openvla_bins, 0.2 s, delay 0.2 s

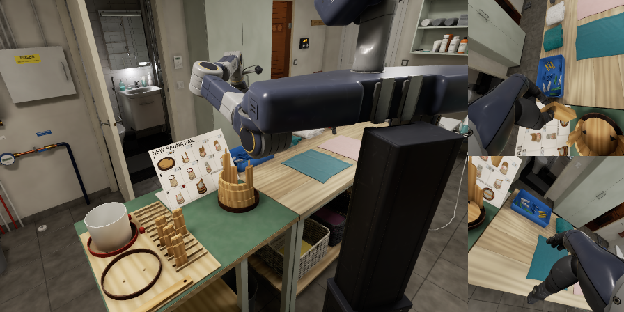R 397 -124 1137, 4 89 45, -49 -37 79, 96, tips 15 -12 123, 21 106 124, 4 106 125, -13 107 122, -28 104 102. L 42 -220 1199, -1 96 28, -30 26 -92, 1, tips 15 -35 124, 16 -57 126, 7 -45 63, -10 -43 56, -22 -42 51. Base. Camera 1645, -4 -89 -45

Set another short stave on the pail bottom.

128 128 128 128 128 128 255 128 128 128 128 128 128 128 128 128 128 128 128 128 128 128 129 157 140 128 127 126 0 128 128 128 128 128 128 128 128 128 128 128 128 128 128 128 128 128 128
